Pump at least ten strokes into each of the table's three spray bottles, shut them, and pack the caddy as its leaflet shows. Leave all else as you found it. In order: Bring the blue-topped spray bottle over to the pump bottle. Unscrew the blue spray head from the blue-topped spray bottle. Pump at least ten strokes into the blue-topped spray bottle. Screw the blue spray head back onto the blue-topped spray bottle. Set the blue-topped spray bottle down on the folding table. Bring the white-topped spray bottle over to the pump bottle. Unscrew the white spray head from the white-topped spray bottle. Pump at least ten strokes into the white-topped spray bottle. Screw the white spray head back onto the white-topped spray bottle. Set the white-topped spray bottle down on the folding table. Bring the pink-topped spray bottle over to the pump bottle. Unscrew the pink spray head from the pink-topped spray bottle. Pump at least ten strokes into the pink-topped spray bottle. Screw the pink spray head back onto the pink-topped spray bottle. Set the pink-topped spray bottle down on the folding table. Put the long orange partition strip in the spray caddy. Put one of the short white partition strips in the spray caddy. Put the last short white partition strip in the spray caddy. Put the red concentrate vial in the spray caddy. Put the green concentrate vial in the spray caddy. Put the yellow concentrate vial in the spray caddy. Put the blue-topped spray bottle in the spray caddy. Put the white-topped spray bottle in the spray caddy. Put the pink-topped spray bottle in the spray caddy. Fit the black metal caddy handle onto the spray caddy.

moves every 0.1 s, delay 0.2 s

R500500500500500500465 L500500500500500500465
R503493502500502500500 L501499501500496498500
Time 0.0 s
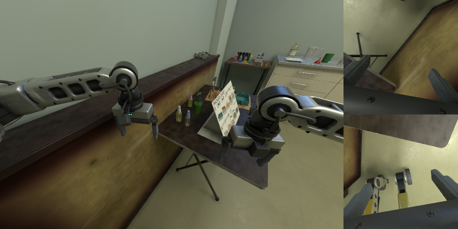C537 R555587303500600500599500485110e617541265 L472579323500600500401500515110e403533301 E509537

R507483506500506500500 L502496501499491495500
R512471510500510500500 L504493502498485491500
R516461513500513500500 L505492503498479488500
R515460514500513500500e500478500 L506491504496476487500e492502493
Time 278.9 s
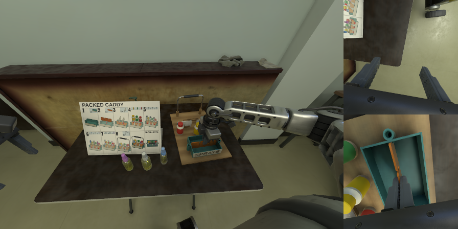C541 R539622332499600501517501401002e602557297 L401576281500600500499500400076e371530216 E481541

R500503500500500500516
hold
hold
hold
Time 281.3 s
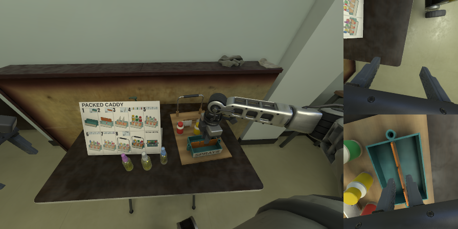C541 R539615332499600501517501401021e603555297 L401576281500600500499500400076e371530216 E481541

R482480537
R479491542
R479498544e464500524
R479504544
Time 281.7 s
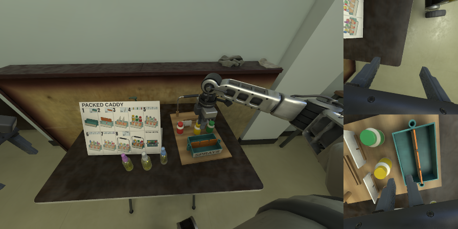C541 R533603346499600500517500401021e595554304 L401576281500600500499500400076e371530216 E481541

R480508543
R485514532
R491517520
R496512510
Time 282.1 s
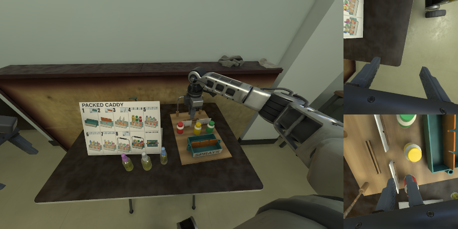C541 R524605364499600500517500401021e579554314 L401576281500600500499500400076e371530216 E481541

hold
hold
hold
hold
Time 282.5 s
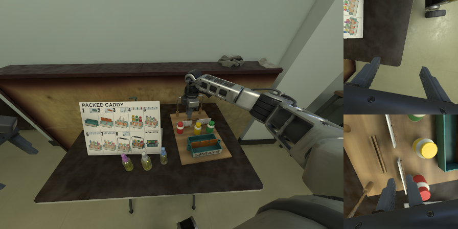C541 R522609367499600500517500401021e573555316 L401576281500600500499500400076e371530216 E481541

hold
hold
hold
R499510500
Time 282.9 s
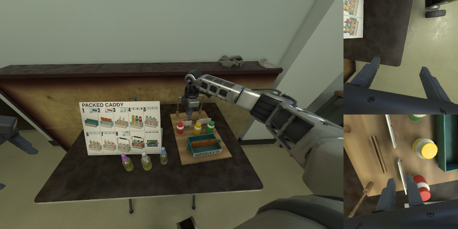C541 R522609368499600501517501401021e573555316 L401576281500600500499500400076e371530216 E481541

R498520500
R498523500
R499520500
R499519500500500500500
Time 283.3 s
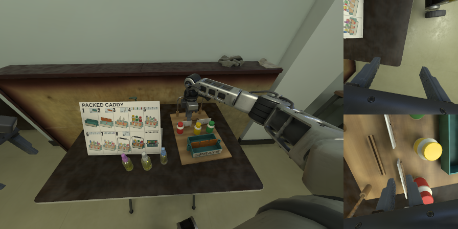C541 R522615368500600500517500401021e572557315 L401576281500600500499500400076e371530216 E481541

R500518500
R500511500
R500504500
hold
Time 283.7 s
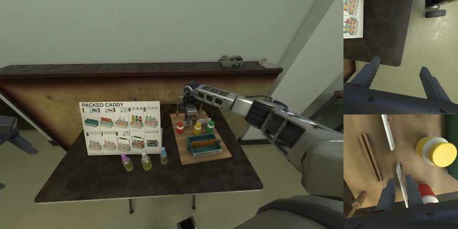C541 R522623368500600500517500401021e571560315 L401576281500600500499500400076e371530216 E481541

R500500500
hold
hold
R500500500500500500479
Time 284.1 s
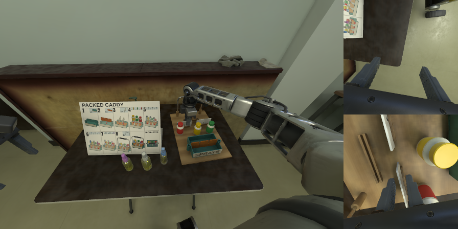C541 R522623368500600500517500401021e571561315 L401576281500600500499500400076e371530216 E481541

hold
hold
hold
hold
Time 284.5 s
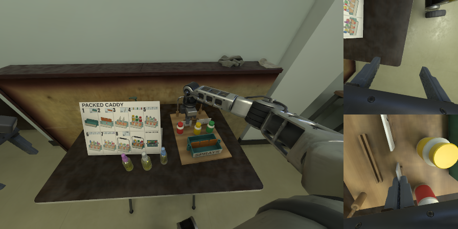C541 R522623368500600500517500401002e571561314 L401576281500600500499500400076e371530216 E481541

hold
hold
hold
hold
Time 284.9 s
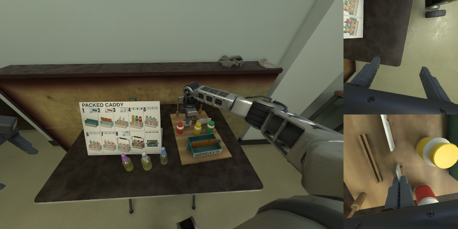C541 R522623368500600500517500401002e571561314 L401576281500600500499500400076e371530216 E481541

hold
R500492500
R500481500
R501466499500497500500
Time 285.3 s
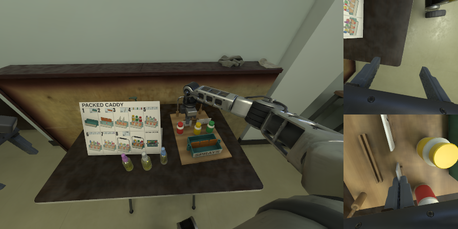C541 R522623367500600500517500401002e571561314 L401576281500600500499500400076e371530216 E481541

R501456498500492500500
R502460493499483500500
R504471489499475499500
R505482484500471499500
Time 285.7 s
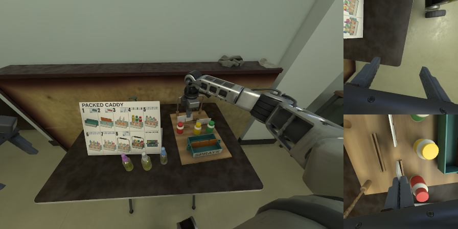C541 R522607367499600501526501403002e573555316 L401576281500600500499500400076e371530216 E481541

R507489479500470500500
R509494475499470500500
R509497474499470500500
R509499473499470500500
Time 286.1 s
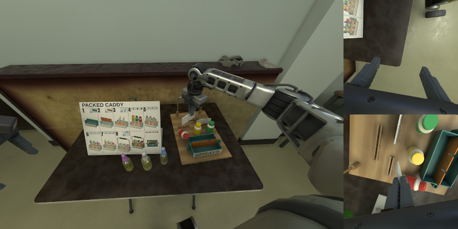C541 R525600359500600501565501424002e580551314 L401576281500600500499500400076e372530216 E481541

R509501473500470500500
R509502473500470500500
R509504474499470500500
R508507477499471500500
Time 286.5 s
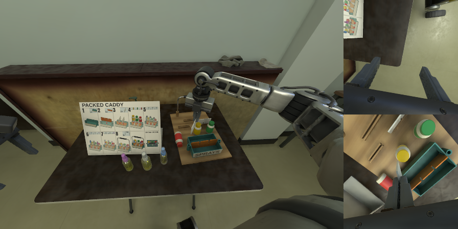C541 R529600347500600501592501461002e589550310 L401576281500600500499500400076e371530216 E481541

R507510480499472500500
R505512485500476499500
R503512491500482500500
R501508496499490500500
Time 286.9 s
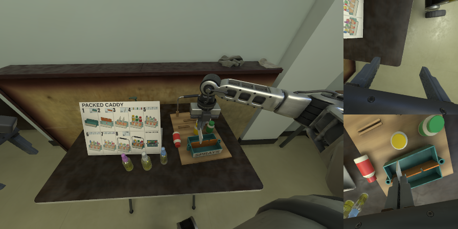C541 R532603337500600500600500504002e596550305 L401576281500600500499500400076e371530216 E481541

hold
hold
hold
hold
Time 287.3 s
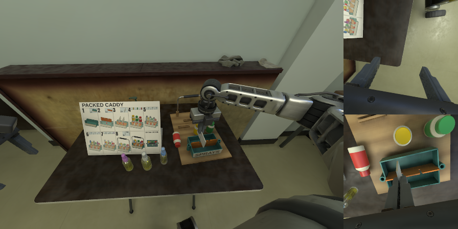C541 R533606335500600499599500517002e597551304 L401576281500600500499500400076e371530216 E481541

hold
hold
hold
hold
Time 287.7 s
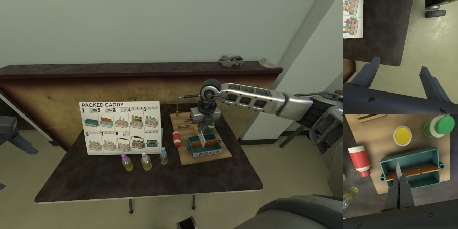C541 R533606336500600499599500516002e597551304 L401576281500600500499500400076e371530216 E481541

hold
hold
hold
hold
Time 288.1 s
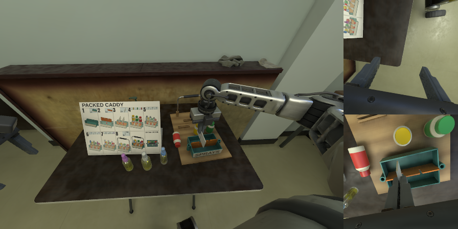C541 R533606336500600499599500516002e597551304 L401576281500600500499500400076e371530216 E481541

hold
hold
hold
hold
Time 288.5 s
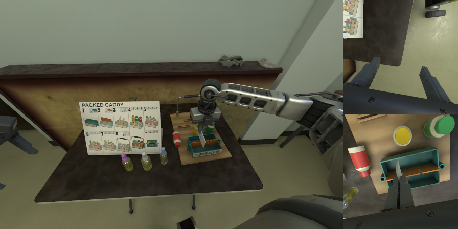C541 R533606336500600499599500516002e597551304 L401576281500600500499500400076e371530216 E481541

hold
hold
R501505499498499500500
R502510499496499499500
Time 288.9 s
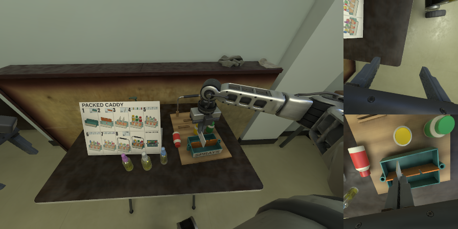C541 R533606336500600499599500516002e597551304 L401576281500600500499500400076e371530216 E481541

R501511499
R500510500499500500500
R500509500
R500509500
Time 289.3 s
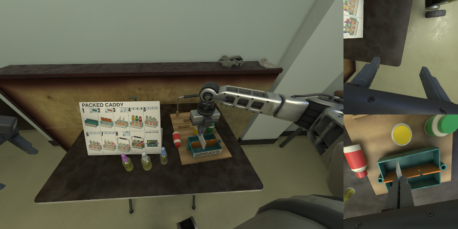C541 R533610335501600496598500517002e596552304 L401576281500600500499500400076e371530216 E481541

R500510500
R500510500
R500509500
R500509500
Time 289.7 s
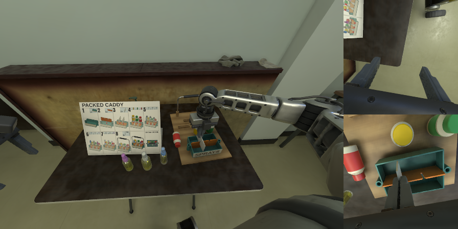C541 R533614335501600495598500517002e596553304 L401576281500600500499500400076e371530216 E481541

R500510500
R500512500
R500512500
R500511500
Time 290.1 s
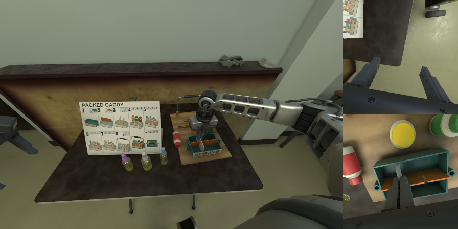C541 R533618335501600495598500517002e596555304 L401576281500600500499500400076e371530216 E481541

R500507500
R500504500
hold
hold
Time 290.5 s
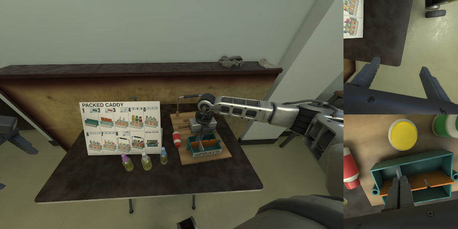C541 R533621335501600495598500517002e595556304 L401576281500600500499500400076e372530216 E481541

hold
R500503500501500500516
hold
hold
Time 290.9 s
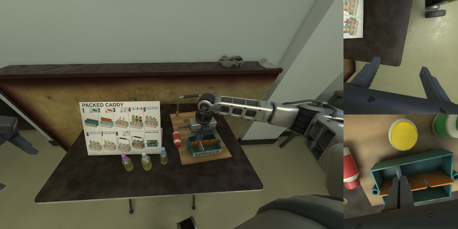C541 R533621335501600494598500517002e595556304 L401576281500600500499500400076e372530216 E481541

hold
hold
hold
hold
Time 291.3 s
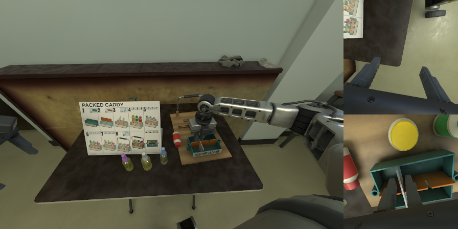C541 R533622335501600495598500517018e595556304 L401576281500600500499500400076e371530216 E481541

hold
hold
hold
hold
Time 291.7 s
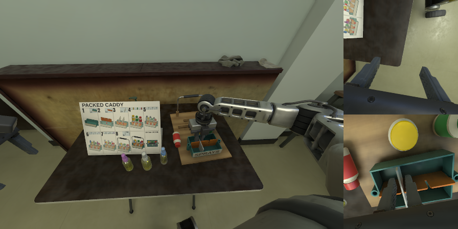C541 R533622335501600495598500517018e595556303 L401576281500600500499500400076e371530216 E481541

hold
hold
R500488501500500500503
R500475502500503500500
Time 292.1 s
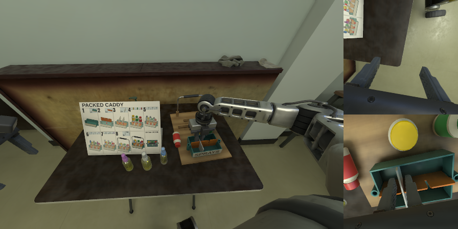C541 R533622335501600495598500517018e595556303 L401576281500600500499500400076e371530216 E481541

R502466506501513500500
R505465511501524499500
R509472517501530499500
R511482523501531499500
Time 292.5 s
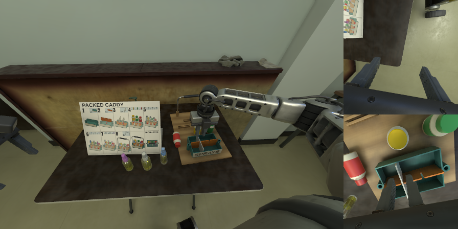C541 R534610337501600496600499504021e596553304 L401576281500600500499500400076e371530216 E481541

R514490528501531499500
R515495531501531499500
R516498532501531500500
R517500533501531500500
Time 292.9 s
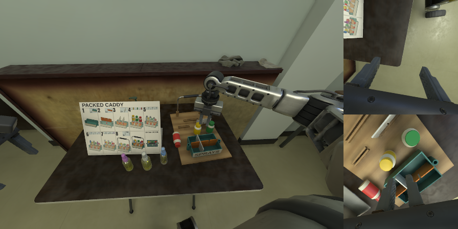C541 R539603348501600497590498457021e596550305 L401576281500600500499500400076e371530216 E481541

R517501533502531499500
R516502533502531499500
R515505531502531500500
R513509527501530500500
